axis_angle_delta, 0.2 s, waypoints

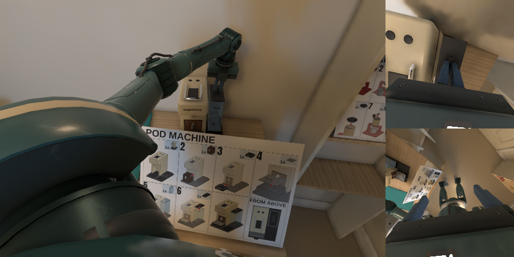R 411 -64 631, 0 0 -100, 0 -100 0, 110. L 596 522 213, 10 23 -97, 75 -66 -8, 7. Base. Head 50 41. Camera 83 65 586, 48 58 -66, 77 -64 0

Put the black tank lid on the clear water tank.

right position: 0.0 0.0 0.0
left position: -0.1 0.1 -0.3; rotation: -0.85 -0.53 0.00 1.6; gripper: 0.0
base: 0.0 0.0 0.0
